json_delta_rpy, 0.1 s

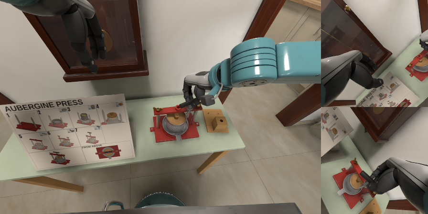R 430 -118 271, -1 -1 -100, 90 43 -1, 10, tips 15 32 124, 21 57 125, 4 57 125. L 398 124 452, 0 0 -100, -100 0 0, 32, tips 15 -23 125, 21 -70 126, 4 -70 125. Base. Head -2 52. Camera 149 -3 601, 62 -2 -79, -4 -100 0

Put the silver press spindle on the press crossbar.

{"right": {"position": {"x": 13.1, "y": 6.3, "z": 1.6}, "rotation": {"roll": 0.1, "pitch": 0.0, "yaw": 2.4}, "grip": 0.00}}
